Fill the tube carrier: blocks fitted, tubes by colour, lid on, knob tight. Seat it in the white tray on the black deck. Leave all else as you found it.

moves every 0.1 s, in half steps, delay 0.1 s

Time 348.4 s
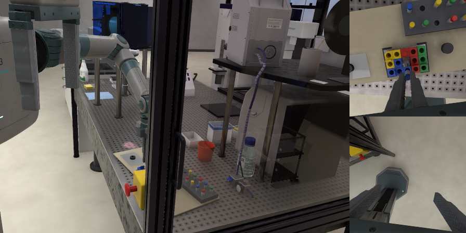C520 R450541378500600500486500401128e427494298 L480662545500600500556500417012e435548600

L498534499
L498544499e527514487
L498542499e527512487
L498528499
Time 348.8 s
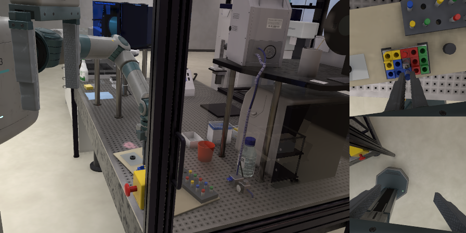C520 R450541378500600500486500401128e427494298 L480667546500600500557500418012e437549599

hold
hold
hold
hold
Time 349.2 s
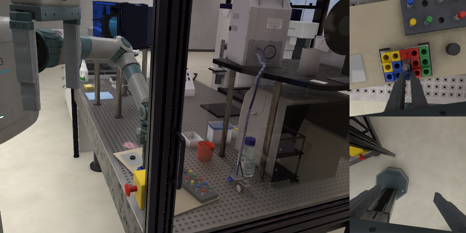C520 R450541378500600500486500401128e427494298 L480670546500600500556500417012e439550598

hold
L498498499500500500510
L498490499500500500504
L498456499
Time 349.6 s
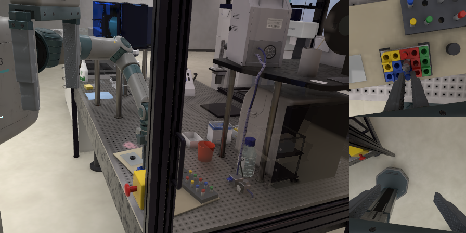C520 R450541377500600500486500401128e427494298 L480670546500600500557500417023e439550598

L502422501500502500500
L522418509500514500500
L552438522500532500500
L592474542500554500500
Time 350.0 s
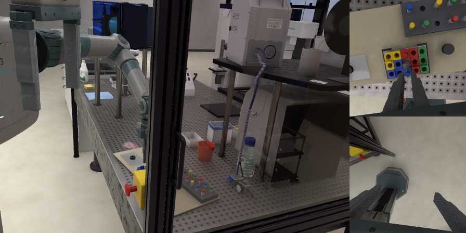C520 R450541378500600500486500401128e427494298 L481662546500600500555500417016e435547600

L627500557500574500509e565496471
L649530566502588501500
L657546570502592499500
L638550562501582498500
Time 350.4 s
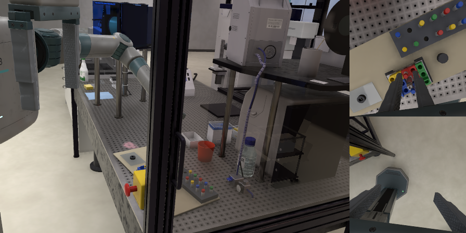C520 R450541378500600500486500401128e427494298 L501661555499600500518500402025e446547595

L610544550501566498500
L569542533501544498500
L535540517
L510530507
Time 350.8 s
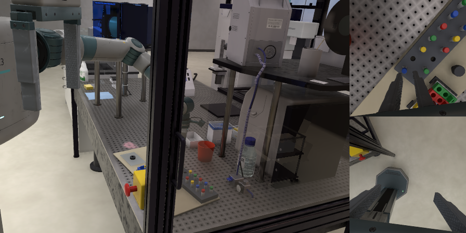C520 R450541378500600500486500401128e427493298 L518669562499600499484499401025e455551589

L502518501
hold
hold
hold
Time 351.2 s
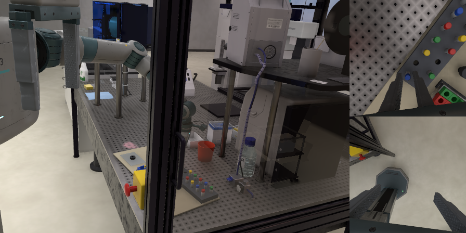C520 R450541378500600500486500401128e427494298 L519672563499600500481499402025e456552588

hold
L496496499501500498475
L496490499
L498456499e496478507
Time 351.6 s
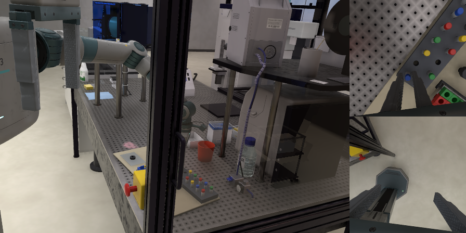C520 R450541378500600500486500401128e427494298 L519672563500600500482500402012e456552588

L494420498500502500500
L475414493500514500500
L446428486500530500500
L407448476502554501500
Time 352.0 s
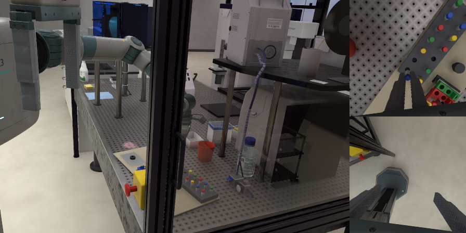C520 R450541378500600500486500401128e427494298 L518663563500600500478500402012e453548591

L376454469502574501500
L355456463500588500500
L348458463499592502500
L364474466499582502500
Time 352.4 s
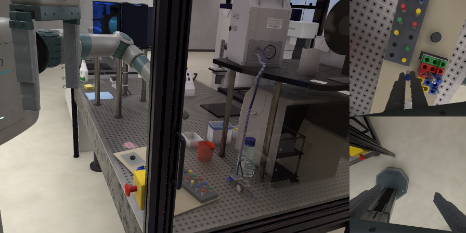C520 R450541378500600500486500401128e427494298 L499656558501600501443501418012e440545598

L390494471499566502500
L429524481499542502500e481500507
L462548489
L485552494
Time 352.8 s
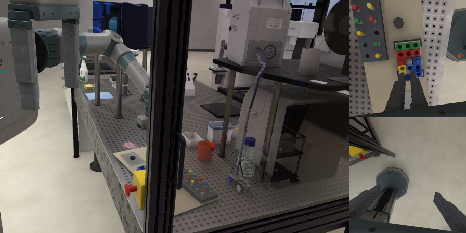C520 R450540378500600500486500401128e427494298 L483655555500600500419500442012e428544603

L494544498
L494526498
L496512499
hold
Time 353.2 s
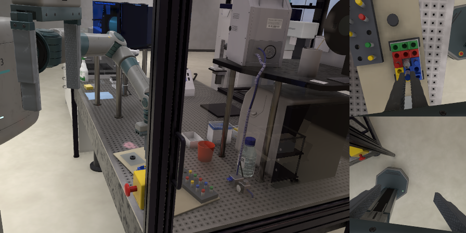C520 R450541378500600500486500401128e427494298 L482662554500600500418500443012e431545602

hold
hold
hold
hold
